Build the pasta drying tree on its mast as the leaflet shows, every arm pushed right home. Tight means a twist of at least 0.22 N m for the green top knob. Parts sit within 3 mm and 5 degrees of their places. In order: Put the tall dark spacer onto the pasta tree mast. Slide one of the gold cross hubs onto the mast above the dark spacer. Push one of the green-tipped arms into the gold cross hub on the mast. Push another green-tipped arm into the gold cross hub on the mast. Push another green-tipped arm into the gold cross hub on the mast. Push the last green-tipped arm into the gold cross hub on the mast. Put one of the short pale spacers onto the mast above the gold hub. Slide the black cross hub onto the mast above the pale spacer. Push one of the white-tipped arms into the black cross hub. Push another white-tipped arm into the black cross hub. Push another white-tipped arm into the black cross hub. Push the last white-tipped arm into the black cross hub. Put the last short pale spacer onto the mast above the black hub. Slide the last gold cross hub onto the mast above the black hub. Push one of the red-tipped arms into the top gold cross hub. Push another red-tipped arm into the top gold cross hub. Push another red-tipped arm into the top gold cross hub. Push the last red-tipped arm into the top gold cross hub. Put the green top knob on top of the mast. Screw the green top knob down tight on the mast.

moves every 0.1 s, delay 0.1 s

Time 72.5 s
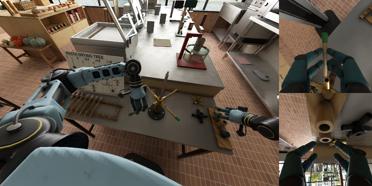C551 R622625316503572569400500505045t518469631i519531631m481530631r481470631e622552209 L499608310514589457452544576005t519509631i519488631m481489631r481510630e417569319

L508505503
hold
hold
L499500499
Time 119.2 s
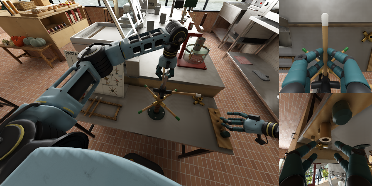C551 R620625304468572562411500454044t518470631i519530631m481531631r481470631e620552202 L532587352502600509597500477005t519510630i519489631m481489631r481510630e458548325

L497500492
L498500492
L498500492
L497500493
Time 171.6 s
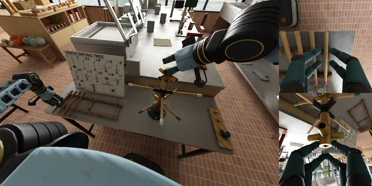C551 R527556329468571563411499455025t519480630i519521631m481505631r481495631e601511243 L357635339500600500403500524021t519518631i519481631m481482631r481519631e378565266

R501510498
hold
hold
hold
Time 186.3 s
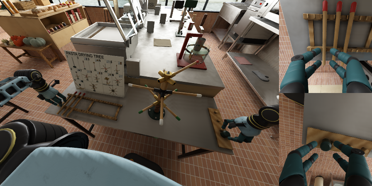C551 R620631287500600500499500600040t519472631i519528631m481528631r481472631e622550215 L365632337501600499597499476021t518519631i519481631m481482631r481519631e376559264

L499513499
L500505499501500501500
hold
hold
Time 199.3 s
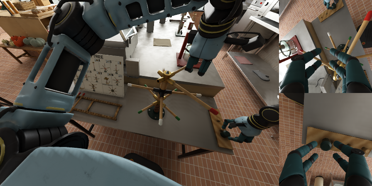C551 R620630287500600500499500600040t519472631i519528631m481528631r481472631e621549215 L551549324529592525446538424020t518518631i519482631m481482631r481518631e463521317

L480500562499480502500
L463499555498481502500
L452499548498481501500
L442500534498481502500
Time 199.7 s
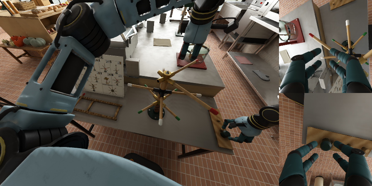C551 R620630287500600500499500600040t519472631i519528631m481528631r481472631e621549214 L544549345520594528465534413020t518518631i519482631m481482631r481518631e460522318

L436500521498481502500
L432502508497481502500
L431504501497482502500e447502502
L432510496496482502500
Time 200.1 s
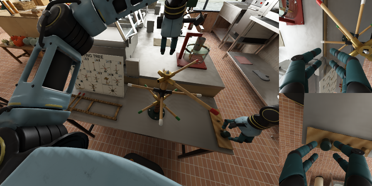C551 R620630287499600500499500600040t519472631i519528631m481528631r481472631e621550214 L523549352512595529485530406020t518518631i519482631m481482631r481518631e443523321

L433516494496482502500
L435523492496482501500
L436528492496482501500
L438532491495482501500
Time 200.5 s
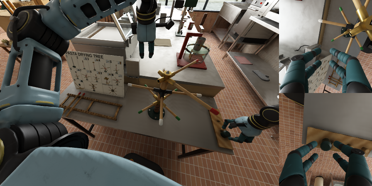C551 R620630287499600500499500600040t519472631i519528631m481528631r481472631e622549214 L500555351506596527505527404020t518518631i519482631m481482631r481518631e423527319

L439533491495483501500
L439534491495483501500
L439534491495483501500
L439534491495482501500
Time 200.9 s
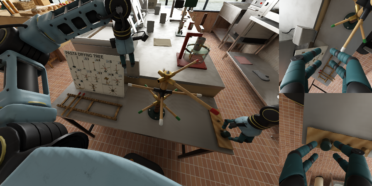C551 R620630287499600500499500600040t519472631i519528631m481528631r481472631e622550214 L479566348500597523525522406020t518518631i519482631m481482631r481518631e406536313

L440534491495482500500
L440534490496483500500
L440534490496483500500
L439533491496483500500
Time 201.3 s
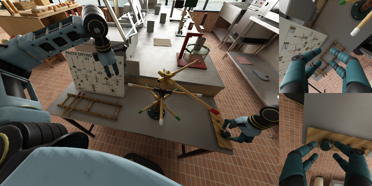C551 R620630287499600500499500600040t519472631i519528631m481528631r481472631e622550214 L458578346496598518545518412020t518518631i519482631m481482631r481518631e391544302

L440533491496482500500
L440533491496482499500
L440533491496483499500
L440533491497483499500e482516455
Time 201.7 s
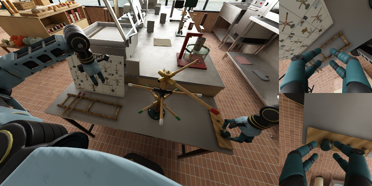C551 R620630287500600500499500600040t519472631i519528631m481528631r481472631e622549215 L437590343495599512563513423020t518518631i519482631m481482631r481518631e381551286

L440532491497483499500e487516457
L441532490497483499500
L441532491497483498500
L441533491497482498500
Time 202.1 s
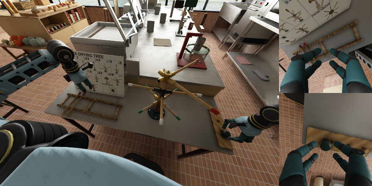C551 R620630287500600500499500600040t519472631i519528631m481528631r481472631e622550215 L416602340495600507577508437020t518518631i519482631m481482631r481518631e377556271

L440533491498482498500
L441532491498483498500e498505474
L440533491498483498500e499505479
L441533491498483498500e500506486
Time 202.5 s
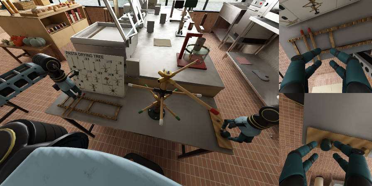C551 R620630287500600500499500600040t519472631i519528631m481528631r481472631e622550215 L395614337497600503589504455020t518518631i519482631m481482631r481518631e376558261

L443534492499483498500e500503491
L455537493499487499500e500502497
L468539495500491499500e500502503
L483534497500495500500e501504504
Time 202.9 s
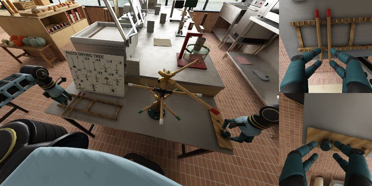C551 R620630287500600500499500600040t519472631i519528631m481528631r481472631e622550215 L377626335500600500596500472020t518518631i519482631m481482631r481518631e376559260

L493525499e501503504
L498513500e500500504
Le500501501
hold
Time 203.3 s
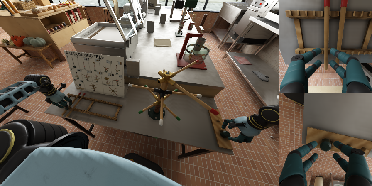C551 R620630287500600500499500600040t519472631i519528631m481528631r481472631e622550215 L373635334500600500597500475020t518518631i519482631m481482631r481518631e376560261

hold
hold
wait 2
L502499499
hold
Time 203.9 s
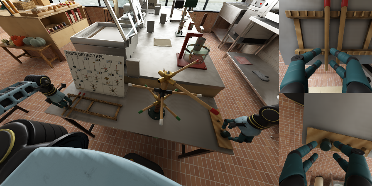C551 R620630287500600500499500600040t519472631i519528631m481528631r481472631e622550215 L373635335500600500597500475020t518518631i519482631m481482631r481518631e376560261

L502500499
hold
hold
L500499499
hold
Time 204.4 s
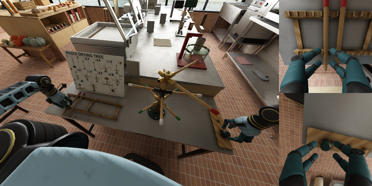C551 R620630287500600500499500600040t519472631i519528631m481528631r481472631e622550215 L374635335500600500597500475020t518518631i519482631m481482631r481518631e376560261

L500501499
L501506500
L501510500t500496500i500504500m500504500r500495500
L500512500
L500510499t500496500i500504500m500504500r500495500
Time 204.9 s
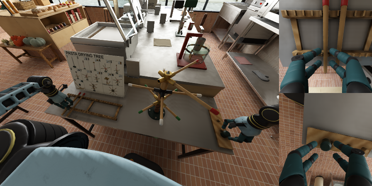C551 R620630287500600500499500600040t519472631i519528631m481528631r481472631e622550215 L374638335500600500597500475015t518515631i519484631m481484631r481515631e376560262

Lt500496500i500504500m500504500r500495500
Lt500496500i500504500m500504500r500495500
Lt500496500i500504500m500504500r500495500
Lt500497499i500506498m500506498r500494498
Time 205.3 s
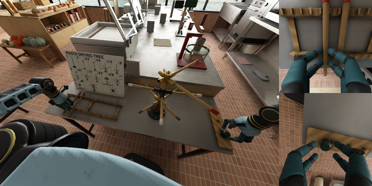C551 R620630287500600500499500600040t519472631i519528631m481528631r481472631e622550215 L374640335500600500597500475009t518512631i519487631m481487631r481512632e376560262

Lt500489494i500518491m500518491r500482490
L500497499t500482490i500529483m500529483r500471482
L500490499t500480489i500531481m500531481r500469480
L503479500t500481490r500470481
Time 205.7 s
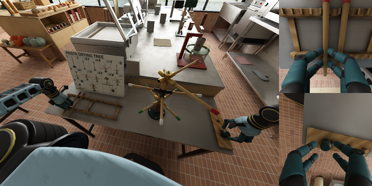C551 R620630287500600500499500600040t519472631i519528631m481528631r481472631e622550215 L374638335500600500597500475005t518510630i519489630m481488630r481510631e376560262

L508468500500498499500
L519459502500496498500e500501495
L532456503500493496500
L544457506500491494500
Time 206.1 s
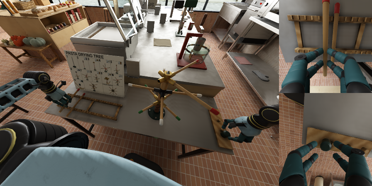C551 R620630287500600500499500600040t519472631i519528631m481528631r481472631e622550215 L380626336502600501598498479005t518510630i519489630m481489630r481510631e376560260

L551462507500490494500
L555466508500489494500
L558469508500489493500e501500517
L559471507501490493500e501499517
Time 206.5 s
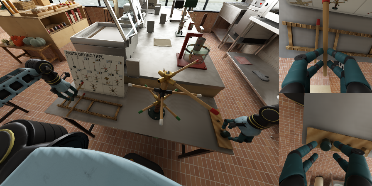C551 R620630287500600500499500600040t519472631i519528631m481528631r481472631e622550215 L398613338509600502599492492005t518510630i519489630m481489630r481510631e376559263

L560471507501490493500e502499521
L559471507501490493500e503495525
L560471508501490493500e504494528
L560472508501490493500e505494529
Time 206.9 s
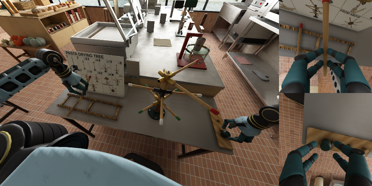C551 R620630287500600500499500600040t519472631i519528631m481528631r481472631e622550215 L419603341515599504599484504005t518510630i519489630m481489630r481510631e377557271

L560471508502490493500
L559471507502489493500
L559471507503489494500
L560471507503490494500
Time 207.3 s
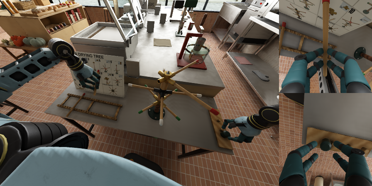C551 R620631287500600500499500600040t519472631i519528631m481528631r481472631e622550215 L440594344521597509596477516005t518510630i519489630m481489630r481510631e380554282

L560471507503490494500
L560472507503490493500
L560472507503490493500
L560471507503490493500
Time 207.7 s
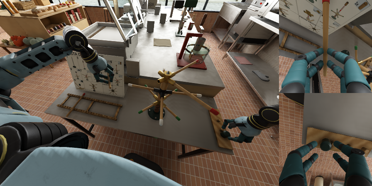C551 R620631287500600500499500600040t519472631i519528631m481528631r481472631e622550215 L461584347526595515592471526005t518510630i519489630m481489630r481510631e386547295

L560471507503490494500
L560471508504490494500
L560471507504490494500
L560471507505490494500e539474529
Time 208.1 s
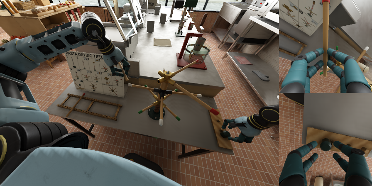C551 R620631287500600500499500600040t519472631i519528631m481528631r481472631e622550215 L482574350529593522586464536005t518510630i519489630m481489630r481510631e397540307

L560471507505490494500
L557473506505491495500t500482491m500530481
L554477502504491495500
L544486498503493496500
